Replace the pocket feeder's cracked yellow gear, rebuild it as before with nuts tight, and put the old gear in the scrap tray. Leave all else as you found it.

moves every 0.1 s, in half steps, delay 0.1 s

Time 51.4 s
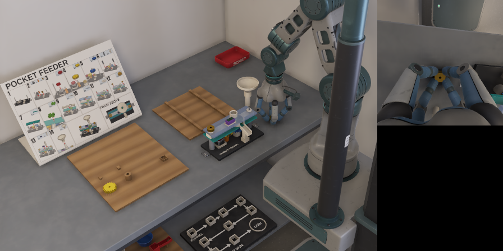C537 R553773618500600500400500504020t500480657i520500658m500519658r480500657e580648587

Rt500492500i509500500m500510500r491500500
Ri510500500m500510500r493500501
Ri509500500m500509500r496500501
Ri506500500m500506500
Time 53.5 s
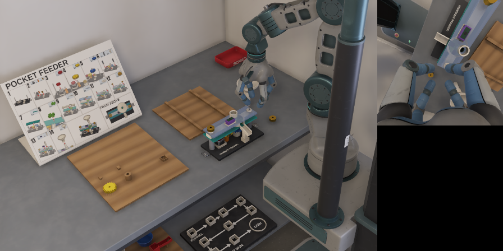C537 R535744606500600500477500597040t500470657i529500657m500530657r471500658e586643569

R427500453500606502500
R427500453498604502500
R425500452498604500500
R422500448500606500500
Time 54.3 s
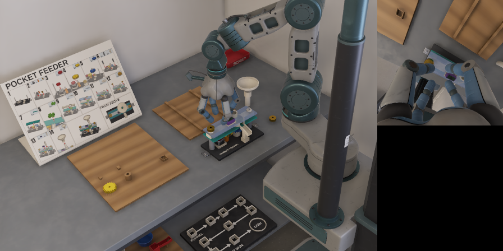C537 R503744586501600500595499530040t500470657i529500657m500530657r471500658e562643567

R481516487500528500500
R493510497500510500500
R498502500
hold
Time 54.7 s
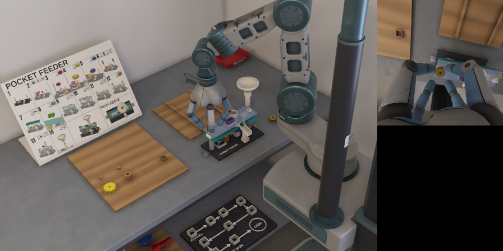C537 R497747582501600500600499506040t500470657i529500657m500530657r471500658e556643566

hold
R502508500
R502514500
R500522500
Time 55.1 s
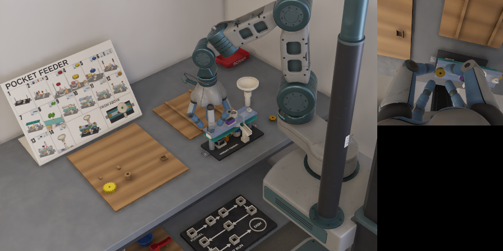C537 R497747582500600500600500506040t500470657i529500657m500530657r471500658e556643566

R500526500
R500518500
R500506500500500502500
hold
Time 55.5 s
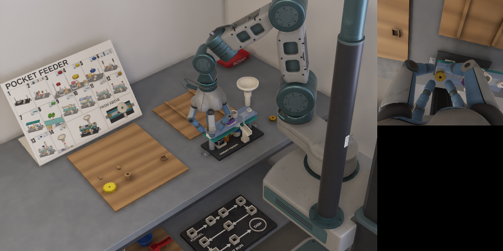C537 R497752582500600500600500506040t500470657i529500657m500530657r471500658e553643567

Rt500505500i494500500m500494500r506500500
Rt500511500i488500500m500488500r512500500
Rt500511500
Rt500505498i492500497m500492497r509500496
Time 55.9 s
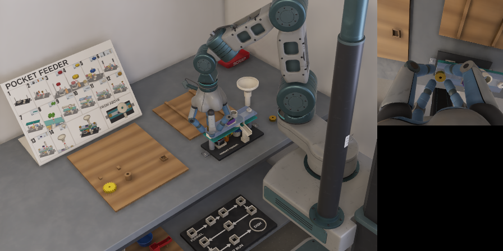C537 R497752582500600500600500506031t500475657i525500657m500525657r475500658e553643567

Rt500510494i483500490m500483490r517500490
Rt500513493i478500488m500479488r521500488
Rt500512494i479500488
Rt500514493i477500486m500478487r522500487
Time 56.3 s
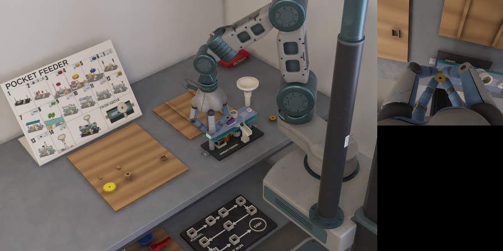C537 R497752582500600500600500506019t500481656i520500656m500519656r482500656e553643567

Rt500515492i474500484m500475485r525500485
Rt500517491i471500482m500472483r528500483
hold
hold
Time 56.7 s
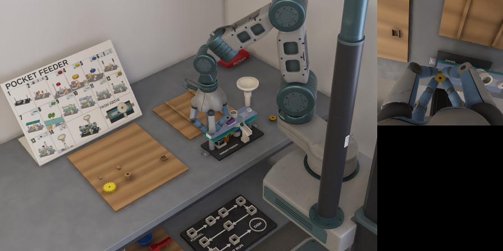C537 R497752582500600500600500506018t500481656i519500656m500518656r482500656e553643567

Rr527500483
hold
R500494500
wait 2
R500494500500456500500
R500494500500412500500
R500494500500392500500
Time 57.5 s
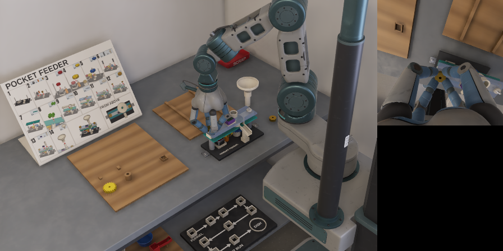C537 R497752582500600500596500527018t500481656i519500656m500518656r482500656e553644567

R500494500500390500500
R500494500500390500500
R500494500500392500500
R500494500498392500500
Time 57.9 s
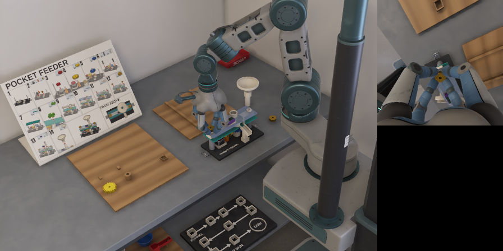C537 R497752582500600500547500588018t500481656i519500656m500518656r482500656e554644569

R500494500498390500500
R500494498500390500500
R500494498500392500500
R500494498500392500500
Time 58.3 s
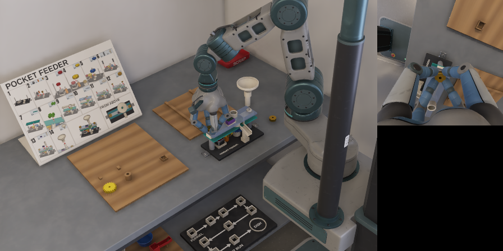C537 R497752582500600500470500595018t500481656i519500656m500518656r482500656e554644570

R500494498500390500500
R500494498500390500500
R500494498500390500500
R500494498500390500500
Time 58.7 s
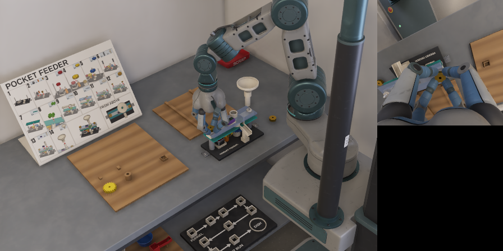C537 R497752582500600500410500544018t500481656i519500656m500518656r482500656e555645571

R502494498500392500500
R502494498500392500500
R502494498500390500500
R502494498500390498500
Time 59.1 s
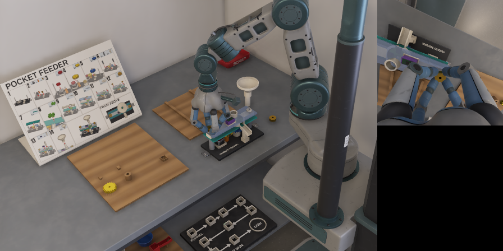C537 R497752582500600500406500467018t500481656i519500656m500518656r482500656e555645572

R502494498500390498500
R502494498500392500500
R502494500500392500500
R502494500500390500500
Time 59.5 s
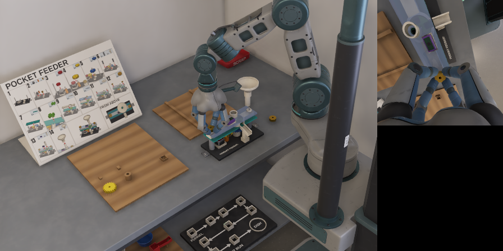C537 R497752582500600500459500409018t500481656i519500656m500518656r482500656e556645572

R502494500500390500500
R502494500500392500500i471499482m501472482r527499483
R502494500500392500500t500513493i478499487m501479487r521499488
R502494500500390502500t500504498i492500496m500492496r507500496
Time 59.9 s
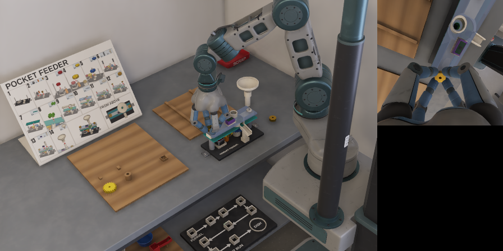C537 R497752582500600500537500407018t500481656i519500656m500518656r482500656e556646573

R502494500500398502500t500499500i501500500m500501500r499500500
R502494500500436500500t500497500i503500500m500503500r497500500
R500496500500476500500t500497500i503500500m500503500r497500500
hold
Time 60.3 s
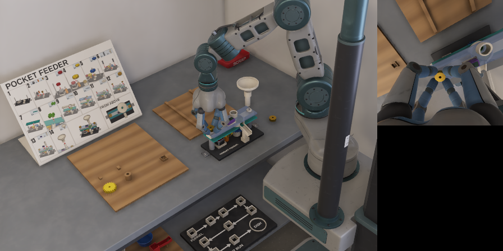C537 R497751582500600500582500443023t500478656i522500657m500521656r479500656e557646573

Ri502500500m500502500r497500500
Rt500498501i502500501m500503501r497500501
Rt500498501i503500501m500503501r497500501
Rt500497501m500503501r497500501
R502502500
hold
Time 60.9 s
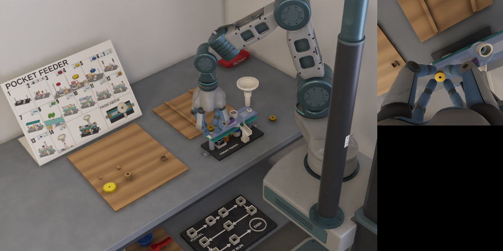C537 R497751582500600500582500443031t500475657i525500657m500525657r475500657e557646573

hold
Rm500501500
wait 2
R500500500500546500500
R500500500500592500500e500504502
R500500500500612500500
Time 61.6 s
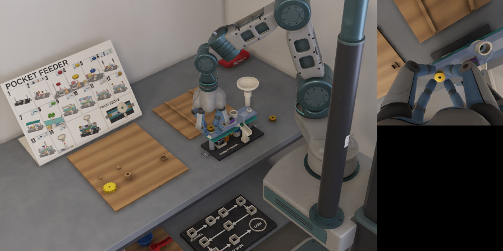C537 R497751582500600500575500433034t500474657i526500657m500526657r474500657e557646573

R500500502500612500500
R498500500500614500500
R500500500500614500500
R502498500500614500500
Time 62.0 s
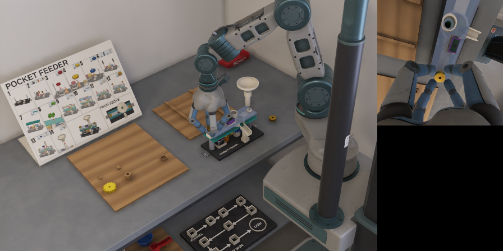C537 R497751582500600500502500400034t500474657i526500657m500526657r474500657e557646573

R500500500500612500500
R500500500498612498500
R500500500498612500500
R500500500500614500500
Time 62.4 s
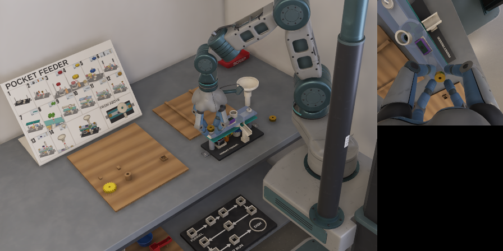C537 R497751582500600500427500431034t500474657i526500657m500526657r474500657e556645572

R500500500500614500500
R500500500500612500500
R500498500500612500500
R500500500500614500500e498500502
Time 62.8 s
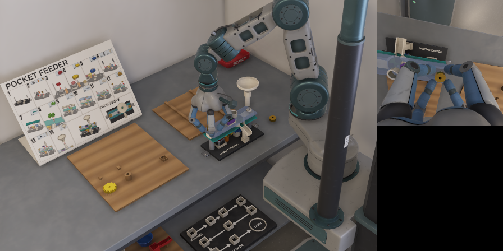C537 R497751582500600500400500508034t500474657i526500657m500526657r474500657e556645571

R500500500500614500500
R502500502498612500500
R500500500498612500500
R500500500500612500500
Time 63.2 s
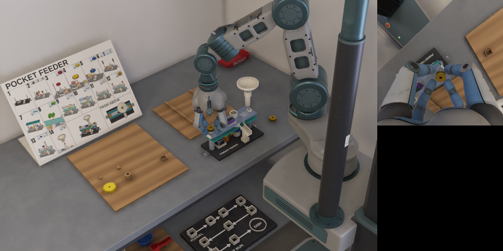C537 R498751582500600500439500579034t500474657i526500657m500526657r474500657e555644571

R500500500500614500500
R500500498500614500500
R500500500500612500500
R500498500500612500500
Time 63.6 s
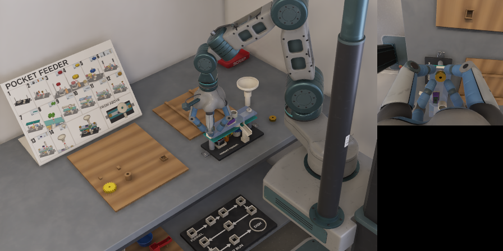C537 R498751582500600500518500598034t500474657i526500657m500526657r474500657e554644570

R500500500500612500500t500504500i495500500m500495500r505500500
R500500500500614500500e499500496
R500500500500606500500t500504500i495500500m500495500r505500500
R500498500500566500500t500504500i495500500m500495500r505500500
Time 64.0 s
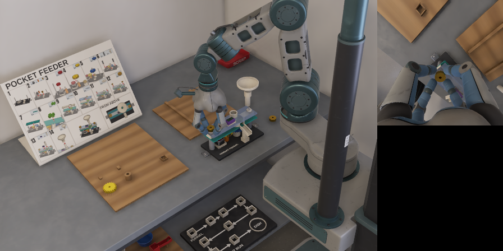C537 R497751582500600499578501562030t500476657i524500657m500524657r476500658e554644568

R500500500500524500500t500504500m500495500r504500500
R500500500t500501500i497500499m500497499r503500499
Rt500505497i489500495m500490495r510500495
Rt500509494i483500491m500485491r516500491
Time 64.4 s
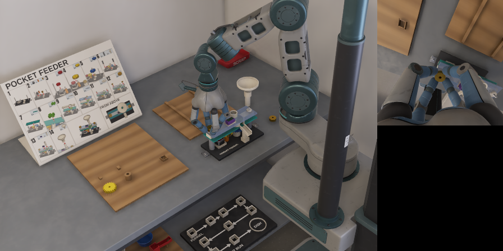C537 R497751582500600500596501526021t500480658i521500658m500520658r480500658e554643568

R500500500502476500500t500508495i485500492m500487493r514500492
R500500500500432500500r513500493
R500498500500398500500t500508497i485500492m500487493r514500493
R500498500500386500500t500509496i483500491m500485492r516500492
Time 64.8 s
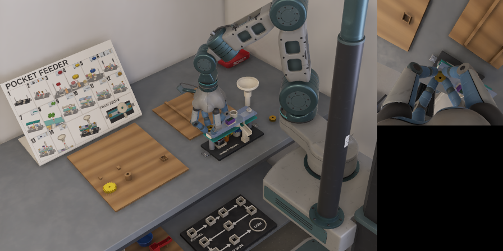C537 R497752582500600500588500547019t500480656i519500657m500519657r481500657e554644568

R500498500500386500500t500510496i481500490m500483491r518500491
R500498500500388500500t500511495i480500489m500482490r519500490
R500498500500388500500
R500498500500386500500
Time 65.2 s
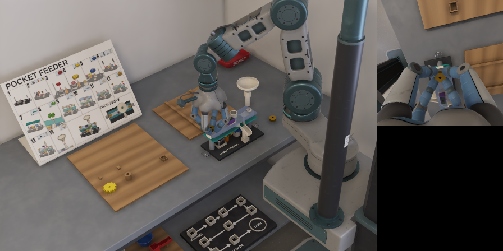C537 R497752582500600500525500597019t500481656i519500657m500518656r482500657e554644570

R500498500500386500500
R502498498500386500500
R502498498500386500500
R502498498500388498500
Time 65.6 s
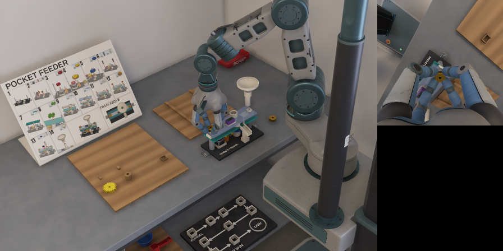C537 R497751582500600500445500583019t500481656i519500657m500518656r482500657e555644571

R502498500500388498500
R502498500500386500500
R502498500500386500500
R502498500500386500500
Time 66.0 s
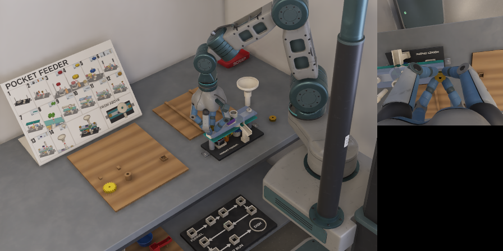C537 R497751582500600500401500515019t500481656i519500657m500518656r482500657e555645571

R502498500500388500500
R502498500500388500500
R502498500502386500500
R502498500502386500500
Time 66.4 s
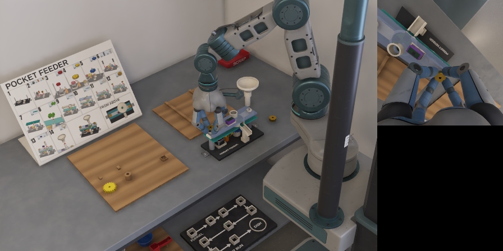C537 R497751582500600500422499438019t500481656i519500657m500518656r482500657e556645572

R502498500500388500500
R502498500500388498500
R502498500500386500500
R502498500500386500500
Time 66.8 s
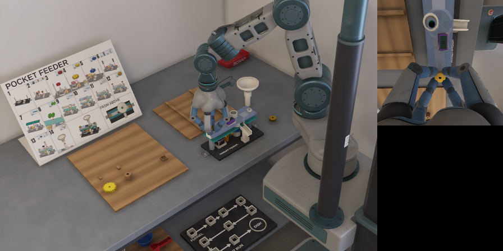C537 R497751582500600500494500400019t500481656i519500657m500518656r481500657e556646572

R502498500500388500500t500505497i490500495m500491495r510500495
R502498500500388500500t500501500i501500500m500501500r501500500
R502498500500412502500t500498500i502500500m500502500r498500500
R502498500500456502500t500496500i504500500m500504500r496500500
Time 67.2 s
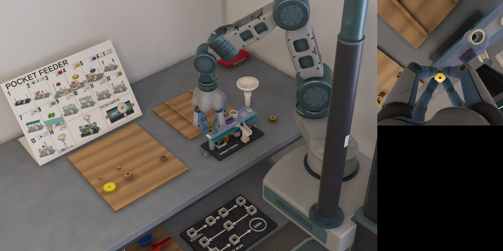C537 R497751582500600500570500428020t500480656i520500657m500519657r481500657e556646573

R502498500500488500500
R500500500
Ri503500500m500502500r497500500
Rt500499500m500503500r497500500
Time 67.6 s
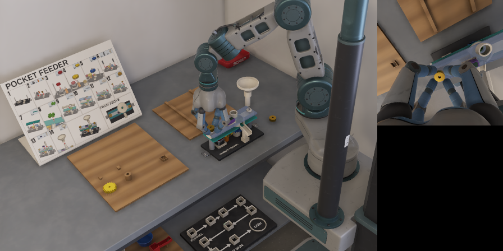C537 R498751582500600500582500443027t500476656i523500657m500522657r477500657e557646573

Rt500498501i502500500m500503501
R500500500500524500500
R500500500500568500500i501500500r499500500e507504503
R500500500500602500500
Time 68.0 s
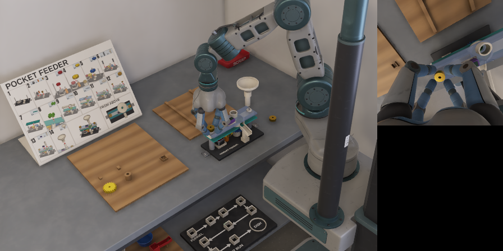C537 R497751582500600500578500438032t500475657i526500657m500526657r475500657e557646573

R500498502500612500500t500499500
R498500500500614500500
R500500500500614500500
R500500500500612500500
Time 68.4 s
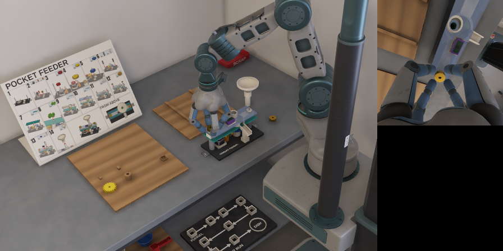C537 R497751582500600500512500401033t500474657i526500657m500526657r474500657e557646573

R500500500500612500500
R500500500500614498500
R500498500500614500500
R500500500500612500500
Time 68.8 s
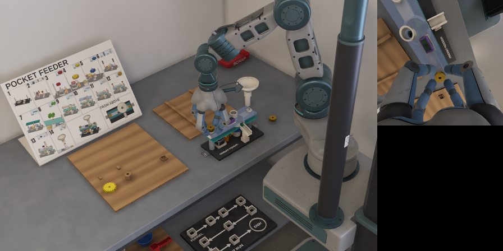C537 R497751582500600500435500424034t500473657i526500657m500526657r474500657e556646572

R500500500500612500500
R500500500498612500500
R500500500500614500500
R502500500500614500500
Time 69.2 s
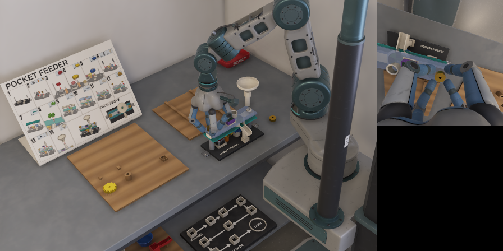C537 R497751582500600500401500487034t500473657i526500657m500526657r474500657e556645572

R500500500500612500500
R500500500500612500500
R500500500500614500500
R500500500500614500500e502500502
